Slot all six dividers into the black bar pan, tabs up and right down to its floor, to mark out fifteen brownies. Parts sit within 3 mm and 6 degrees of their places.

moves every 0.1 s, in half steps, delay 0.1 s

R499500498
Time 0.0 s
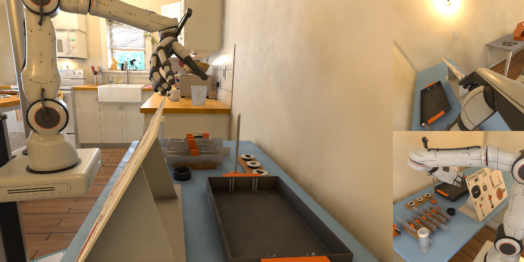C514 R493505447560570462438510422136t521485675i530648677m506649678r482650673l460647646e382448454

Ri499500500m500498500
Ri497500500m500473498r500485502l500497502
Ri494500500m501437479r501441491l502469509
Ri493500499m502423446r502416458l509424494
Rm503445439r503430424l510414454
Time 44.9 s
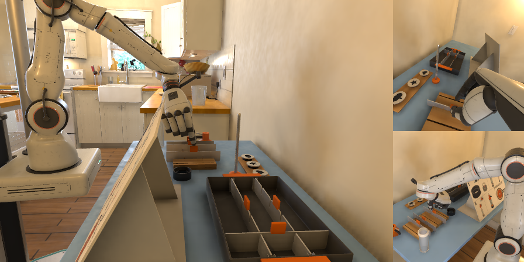C514 R498558462533594501501500400005t521547676i522586678m509562605r486557593l469556585e390449458

hold
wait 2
R501500497
hold
R501500497
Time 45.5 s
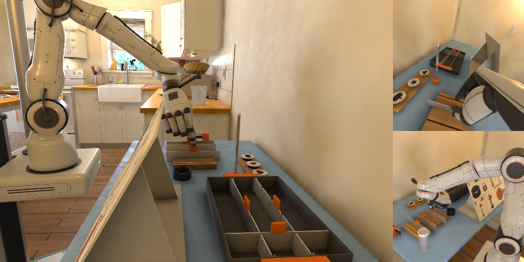C514 R498558462533594501501501400005t521547676i522586678m509562605r486557593l469556585e390449458

hold
hold
R500510500t500501501i500497500
R501522502t500503500i500495500
R500530500503500501500t500504500
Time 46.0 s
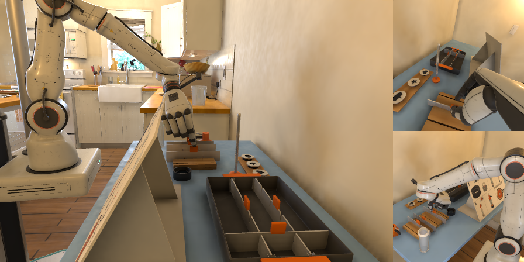C514 R498559462533594501501501400004t521547677i522584678m509562605r486557593l469556585e390449458

R499530498t500505500i501495500
R499520498500500500500i501495500
Rt500504500i501495500
R500500500t500504500i501495500
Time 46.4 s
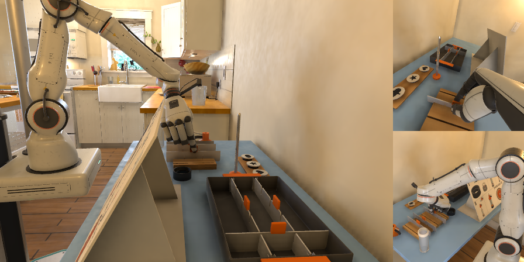C514 R498565462533595501501501400000t521552677i523578679m509562605r486557593l469556585e393450459

Rt500503499i500496499
Rt501509497i501490496m500500497r500500497l501500498
Rt502516494i503483493m500500495r500500496l501501496
Rt502518493i503482492r500500496
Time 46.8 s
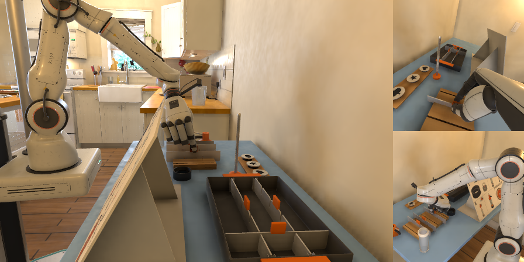C514 R499565462533595501501501400000t521554676i523576678m509562603r486557592l470556583e394450459

R499498498t502518494i503482493m500500495r500500496l501501496
R499496498m500500496r500500496l501501497
R499486498m500500496r500501496l501501497
R499474498m500500496r500501496l500501497
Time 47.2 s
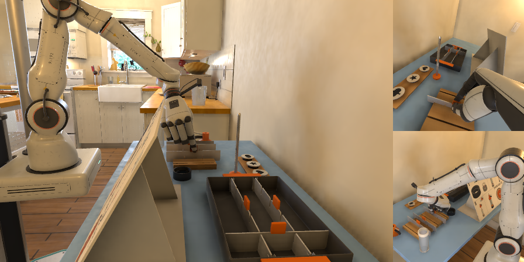C514 R499565462533595501501501400000t521555676i523576678m509562597r486557587l470557578e394450459

R497456499i503481493m500500496r500501496l500500497
R499438498m500500496r500501496l500500497
R505416489m500501496r499501496l500501497
R513402480
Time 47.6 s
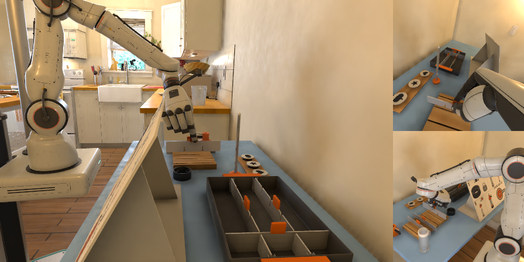C514 R499553462533594502501501400000t521555676i523576678m509562592r486559582l470558575e389449457

R517396472m500501498r499502498l500501498
R521400467500502500500
R524400460
R526406456
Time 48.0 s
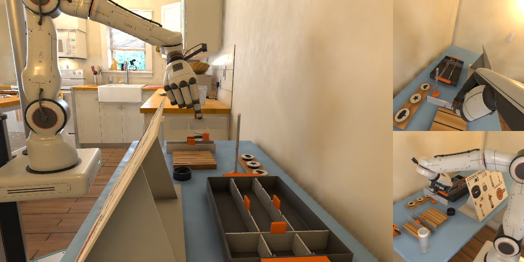C514 R503531456533595502501502400000t521555676i523576678m509563590r485560580l469559572e383448454

R529408452
R530412447
R533420438499502498500
R535432429
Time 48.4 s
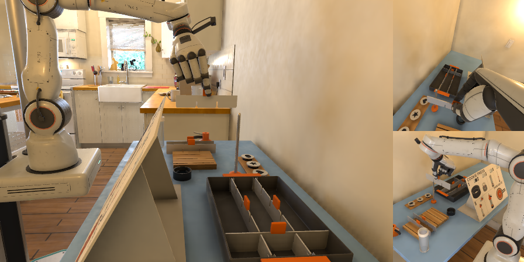C514 R509511445532595502501502400000t521555676i523576678m509564590r485560580l469559572e383448454

R539452417
R538476408
R536508405499502498500
R531534408
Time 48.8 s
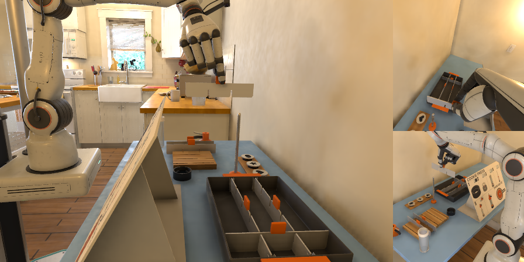C514 R518502426532595502500502400000t521555676i523576678m509564590r485560580l469559572e389449453

R527556413
R523566418496502498500
R520572422
R520574425498502497500
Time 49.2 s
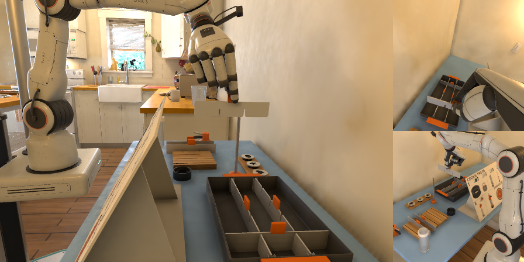C514 R525515407532595501499502400000t521555676i523576678m509564590r485560580l469559572e396450451

R518576426
R518574426499502498500
R520572425
R522570421
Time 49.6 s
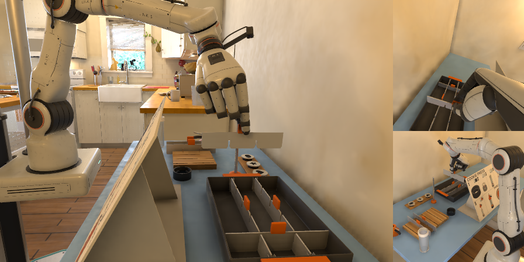C514 R530531390532595501499502400000t521555676i523576678m509564590r485560580l469559572e405452446

R524564417
R526558419
R522548428499502498500
R518540443
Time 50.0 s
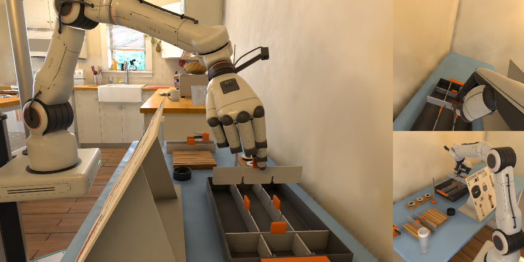C514 R536544372532595501498502400000t521555676i523576678m509564590r485560580l469559572e416457439

R511532466498502497500
R506528487
R500516500
hold
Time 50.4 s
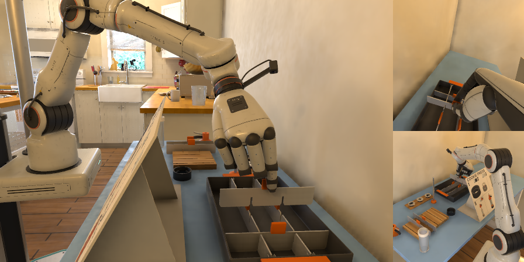C514 R538551365533594501498502400000t521555676i523576678m509564590r485560580l469559572e421461435

hold
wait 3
R497498502
hold
R497496502
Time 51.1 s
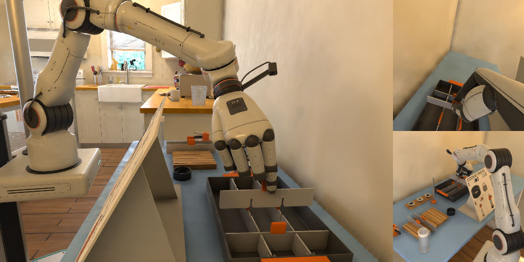C514 R538552365533594500497501400000t521555676i523576678m509564590r485560580l469559572e422461435

hold
hold
hold
R501498502499502506500
R507500500498502516500
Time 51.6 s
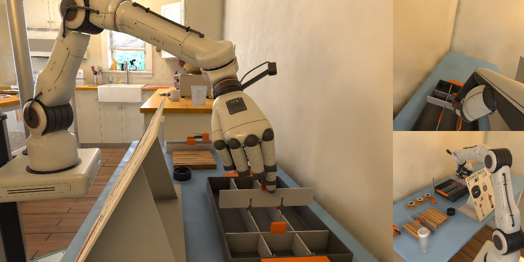C514 R538552366533594500497501400000t521555676i523576678m509564590r485560580l469559572e421461435

R510504501498502518500
R503508501
R498508501
R497508502
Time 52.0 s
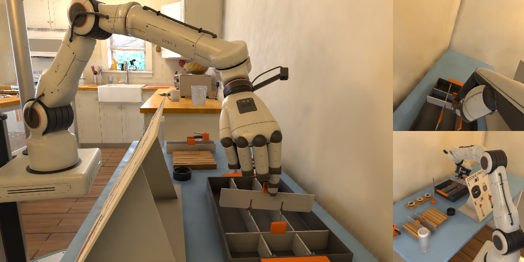C514 R539553366524597499496500400000t521555676i523576678m509564590r485560580l469559572e427465434

R498510501
R501510502
R503506501
R503506501
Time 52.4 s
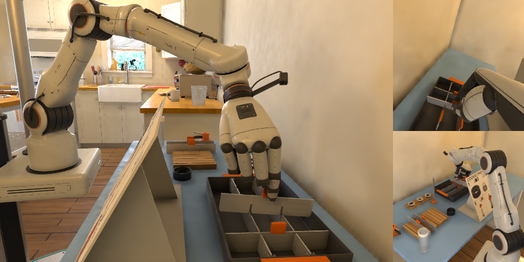C514 R540556366524597499496500400000t521555676i523576678m509564590r485560580l469559572e428466434

R498508501
R497508502
R497508502501500497500
R496508501501500494500
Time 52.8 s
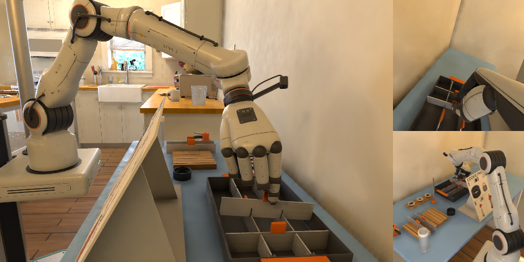C514 R540558366524597499496500400000t521555676i523576678m509564590r485560580l469559572e428466434

R494508499501500494500
R496508501500500493500
R496508501
R497508502501500497500
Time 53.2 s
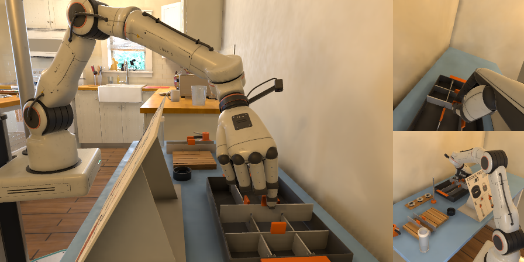C514 R539560365529596499496500400000t521555676i523576678m509564590r485560580l469559572e427465433

R498510501501500497500
R496510501
R497510502
R498510501
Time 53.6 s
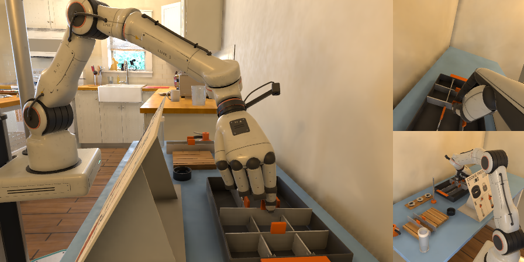C514 R539563366530595500496501400000t521555676i523576678m509564590r485560580l469559572e427465433

R497508499499500498500
R496508501501500497500
R497508502501500497500
R496506501
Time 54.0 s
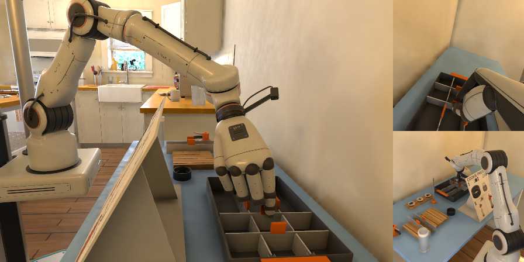C514 R539565366531595500496501400000t521555676i523576678m509564590r485560580l469559572e427465433

R497502499
hold
hold
Rt503515495i503484494
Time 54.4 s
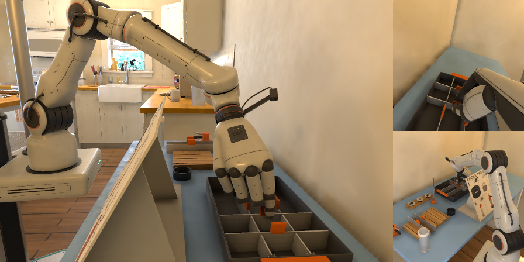C514 R539566365531595499496501400000t521554676i523576678m509564590r485560580l469559572e427465433

R498500501t501506498i501493498
Rt500499500i500501500
R498498501t500499500
R498492501t500499500i500502500
R497480502t500498500i500502500
R496458505t500496500i499505500m500500501r500500501l500500501
R493438512t500493500i499508500m500499507r501497504l500499502
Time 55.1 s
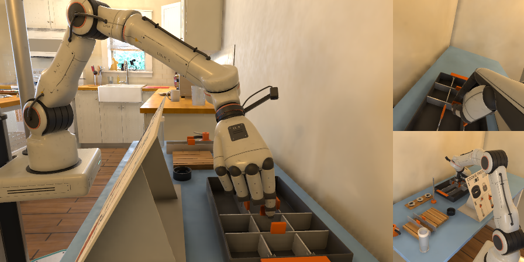C514 R539564366531595500496501400000t521552676i523578679m509563590r485560580l469559572e426465433

R488422529t500496500m500499506r500497509l501497507
R481416548m499499510r500499506l501498504
R476422566m499499507r500499504l501498507
R471432576500498500500m500500507r500500503l501499506
